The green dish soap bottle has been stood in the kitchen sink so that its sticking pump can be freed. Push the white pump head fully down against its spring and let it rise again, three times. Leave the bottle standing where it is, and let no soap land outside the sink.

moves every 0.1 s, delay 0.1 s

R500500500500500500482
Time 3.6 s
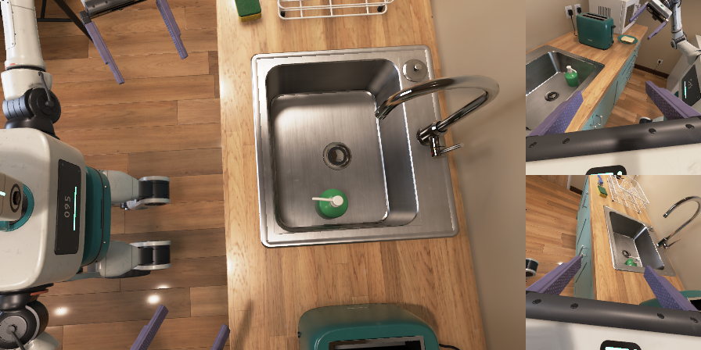C579 R463681213536551578591464481128e402708137 L441673335536547420416479450128e354682401

R504503504500502501500
R511507509500504502463
R519512515501507503500
R526516521501509504460
R532520525501511505470
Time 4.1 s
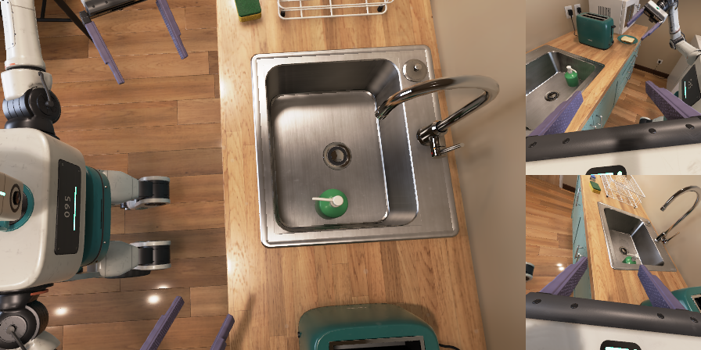C579 R469685218540552575591468474092e404708138 L441673335536547420416479449128e354682401

R535521528501513506470
R535522528501513506500
R535522528501513505482
R536523528501514506500
R536523528502514506481
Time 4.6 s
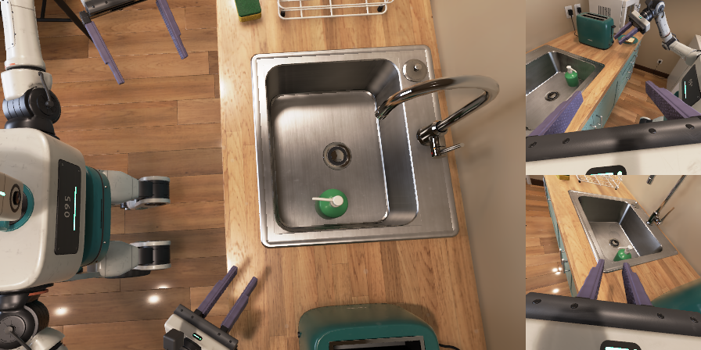C579 R488697233550556566585479453037e416710147 L441673335536548420416479449128e354682401

R536523528502514506500
R536523528501514506482
R536523528501514505500
R535523528501514505500
R535523527501514506500
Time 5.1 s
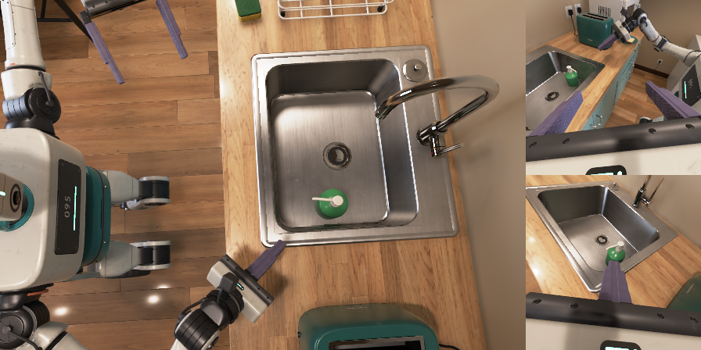C579 R508710248559561553572489432000e430712162 L441673335536548420416479449128e354682401

R535523527501514506500
R534522527502513506500
R531521525502512505500
R526518520501511504500
R520513515500508503500
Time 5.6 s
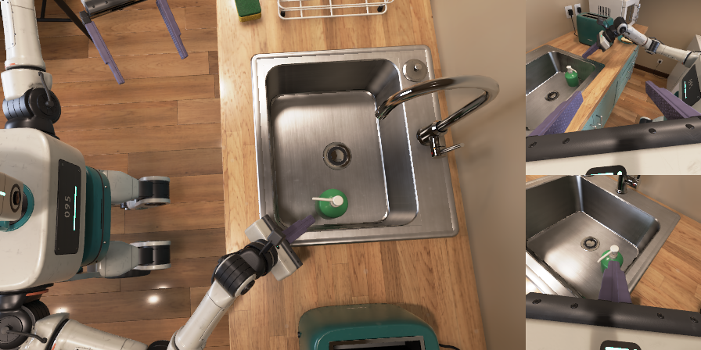C579 R526722262562567540555498417000e440711182 L441673335536548420416479449128e354682401

R512508509500505502500
R505503503
R501500500
hold
hold
R505501502
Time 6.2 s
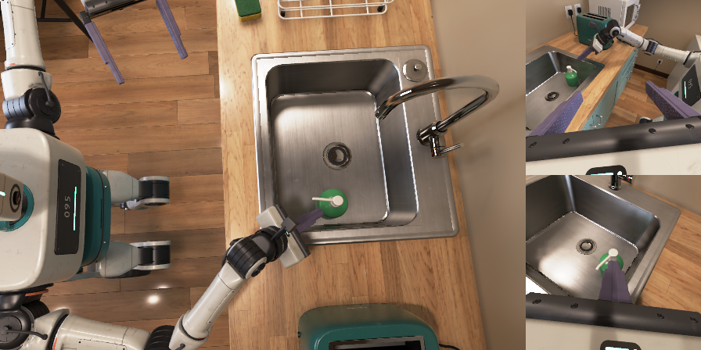C579 R531725265563568537550500413000e442710190 L441673335536547420416479449128e354682401

R511502507
R518504512
R524506515
R527509517
R528512518
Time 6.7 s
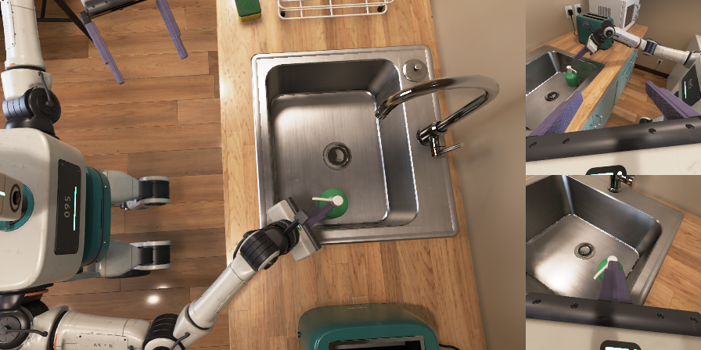C579 R538726270563569537550500414000e444708198 L441673335536547420416479449128e354682401

R522515514
R515517509
R508518504
R503520501
R501523499
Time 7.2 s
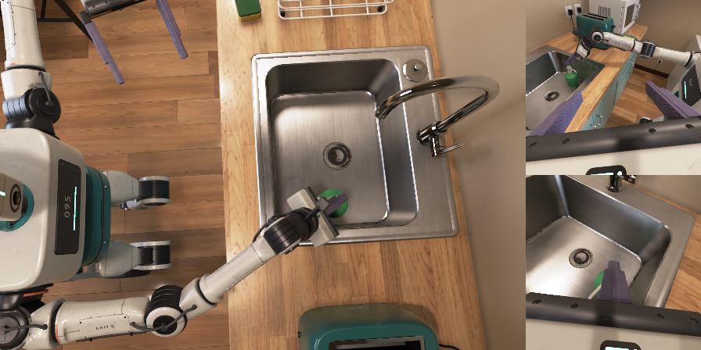C579 R548735276563569537550500414000e444706212 L441673335536548420416479449128e354682401

R500524498
R500528496
R500532496
R499532496
hold
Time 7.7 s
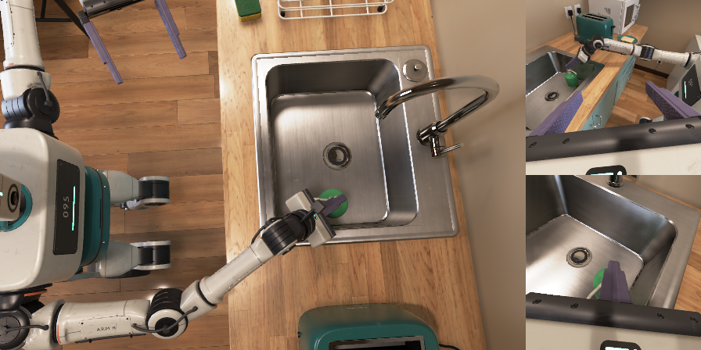C579 R549740276566565538551500414000e444711209 L440673335536547420416479449128e354682402

R500530494
hold
hold
hold
hold
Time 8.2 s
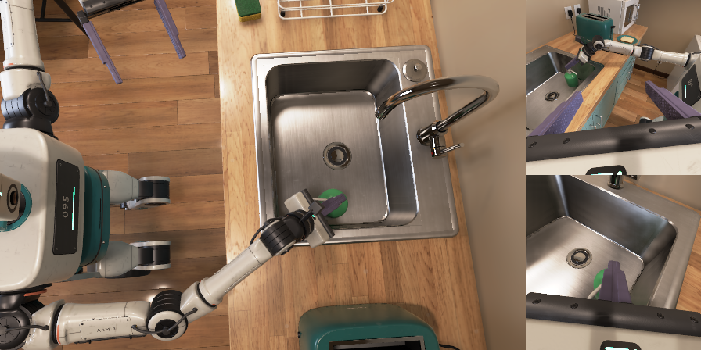C579 R549740276566564539551500414000e444712208 L440673335536547420416479450128e354682402

R500533495
R500535494
R499535494
hold
hold
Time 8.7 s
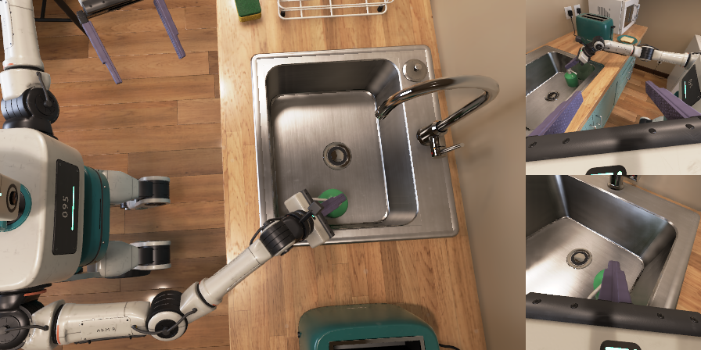C579 R549740276567563539551500414000e444713208 L440673335537547420416479449128e354682401

R499522495
R499509496
R500497498
R499492499
R499491500
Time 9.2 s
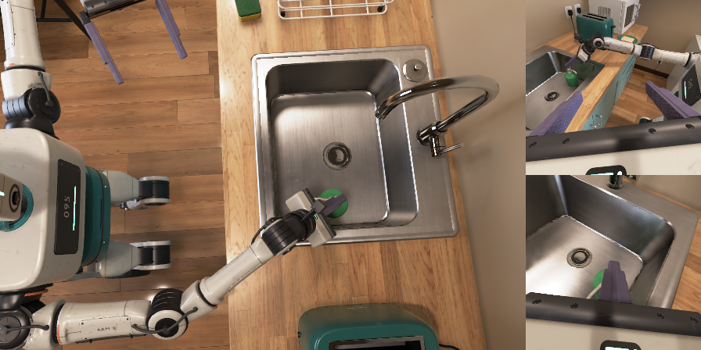C579 R549738276565566538550500414000e444709210 L440673335536547420416479450128e354682401

R500492501
R500497501
R500507500
R500517499
R500522498
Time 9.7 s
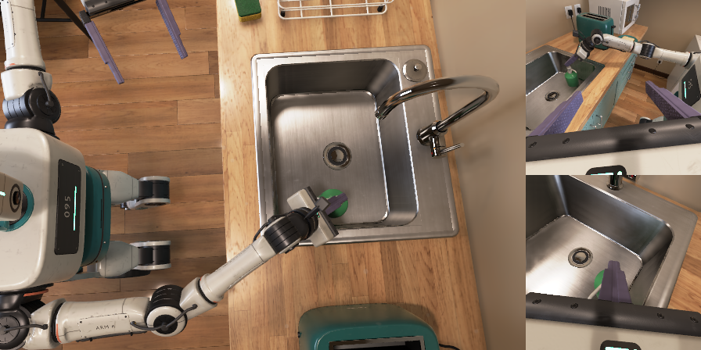C579 R549736276563568537550500413000e444707212 L441673335536547420416479449128e354682401

R500527497
R500532496
R500532495
R500532495
hold
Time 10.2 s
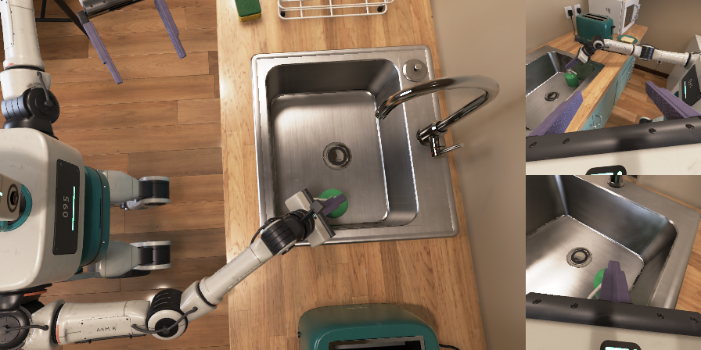C579 R549740276566564539551500414000e444712209 L440673335536547420416479449128e354682402

R499530495
R499520496
R500509496
R500498498
R499492499
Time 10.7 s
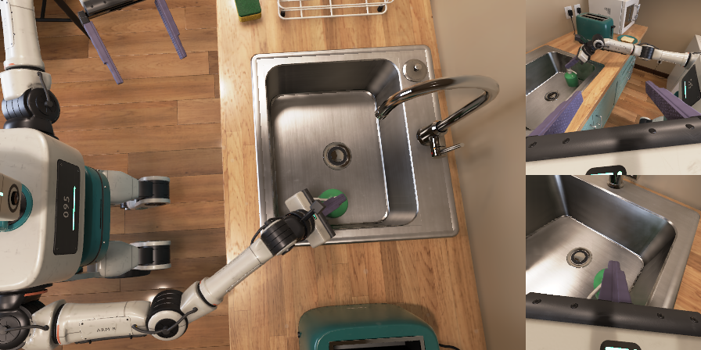C579 R549739276565565538551500414000e444710209 L440673335536547420416479450128e354682401

R499491500
R500492501
R500497501
R500507500
R500516499
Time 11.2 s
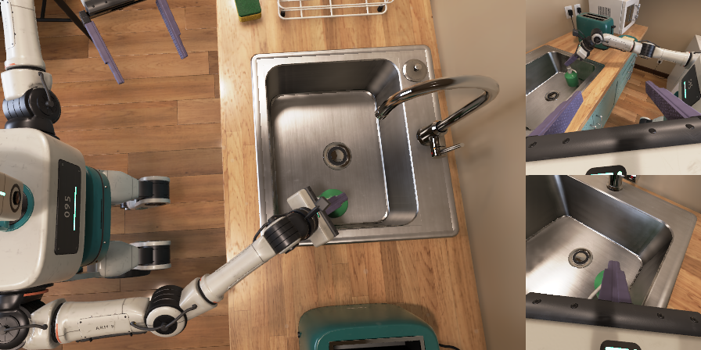C579 R549735276563568537550500413000e444706212 L441673335536547420416479449128e354682401

R500522498
R500527497
R500532496
R500532496
R500532495
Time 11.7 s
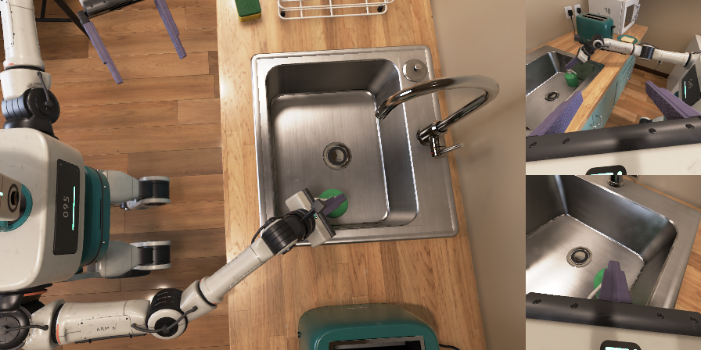C579 R549740276565565538551500414000e444711209 L440673335536547420416479449128e354682401

hold
hold
R499532495497501506500
hold
hold
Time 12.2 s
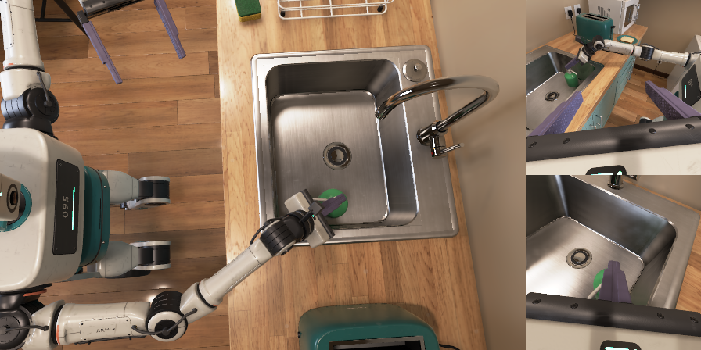C579 R549740276567563539551500414000e444712208 L440673335536547420416479450128e354682402

R500532495
hold
hold
R499522496
R499511497
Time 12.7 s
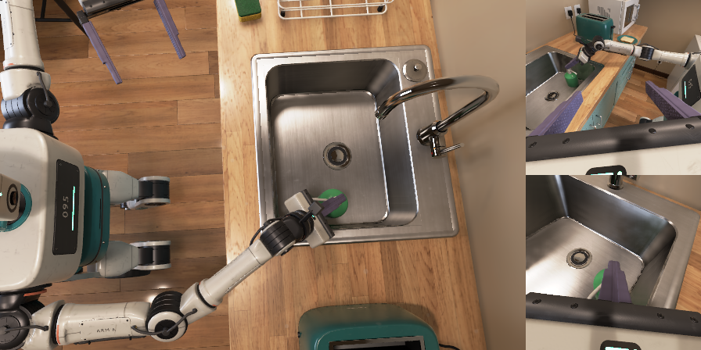C579 R549740276567563539551500414000e444712208 L440673335536547420416479450128e354682401

R500496498
R499484498498501504530
R491477495e502490497
R482471491499500501540e500497481
R473472483499500500540
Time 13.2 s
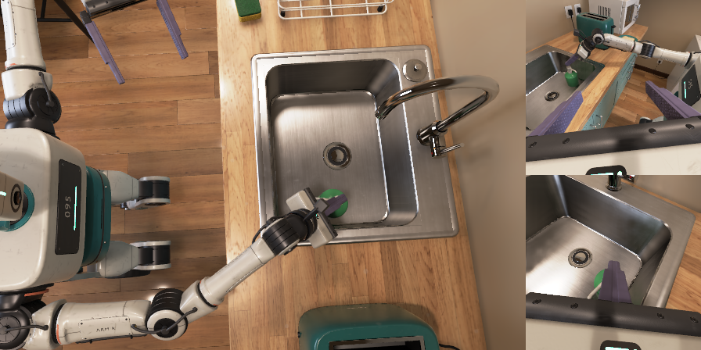C579 R547733275564568537550501413000e444707209 L441673335536547420416478450128e354682401

R467474479500500500540
R465478478500500501540
R467482480500499501540
R474487484500499501540
R481491488500500501540
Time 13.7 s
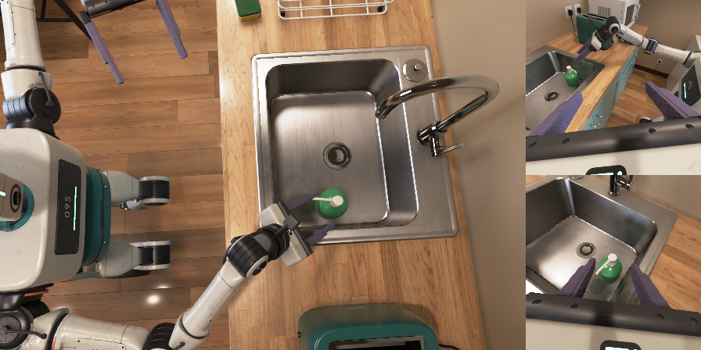C579 R530720265564568537550500413081e443708190 L441673335536547420416479450128e354682401

R489496494500500500527
R496499498
hold
hold
hold
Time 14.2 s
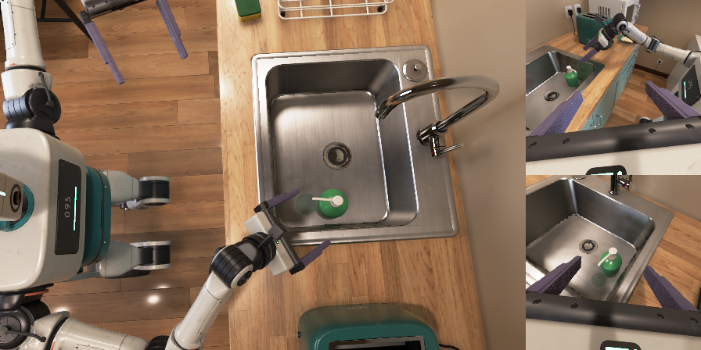C579 R525717262564568537550500413128e442708185 L441673335536547420416479450128e354682401

hold
hold
hold
hold
hold
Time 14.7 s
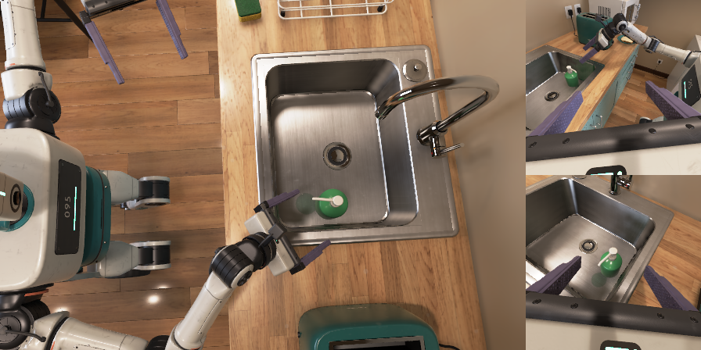C579 R525717262564568537550500413128e442708185 L441673335536547420416479450128e354682401

hold
hold
hold
hold
hold
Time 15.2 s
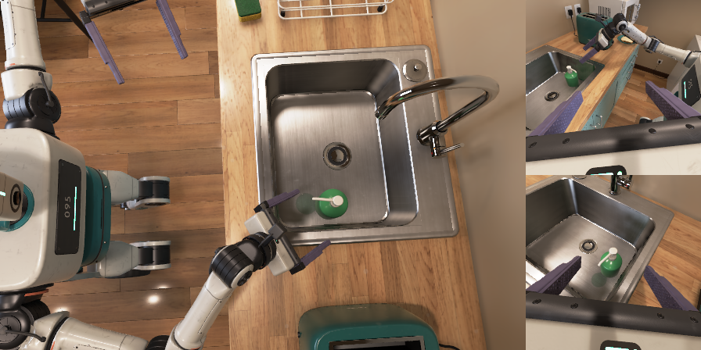C579 R525717262564568537550500413128e442708185 L441673335536547420416479450128e354682401

hold
hold
hold
hold
hold
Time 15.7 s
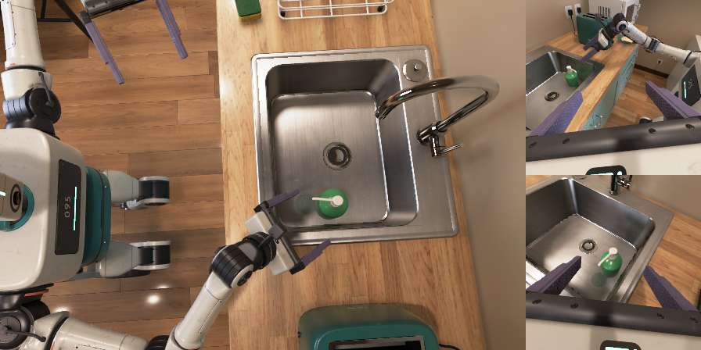C579 R525717262564568537550500413128e442708185 L441673335536547420416479450128e354682401

done
